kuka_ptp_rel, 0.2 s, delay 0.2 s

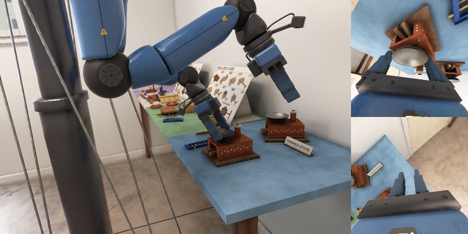R joints -14 -8 124 -16 -89 -150, 466 -187 256, 48 -17 -86, -34 -94 0, 26. L joints -30 -21 105 1 -54 -2, 364 46 94, 42 -26 -87, 53 85 0, 89. Torso joints 845. Base. Camera 154 -698 376, 7 96 -27, 99 -10 -9

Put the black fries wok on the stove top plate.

L: PTP_REL {A1 0.12, A2 -0.74, A3 1.71, A4 0.06, A5 -0.96, A6 -0.12}
L: GRIP(94.0)
